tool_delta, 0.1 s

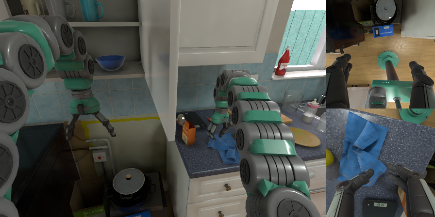R 279 533 725, 0 100 0, -91 0 -41, 27, tips 0 -23 145, 12 21 147, -12 22 146. L -255 360 501, 0 100 0, 100 0 7, 126, tips 0 75 145, 12 -74 147, -12 -74 147. Camera 1521, 0 46 89, 100 0 0

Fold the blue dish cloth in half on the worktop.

R490505514499501499493t500505499i500496499m500496499 L500500500
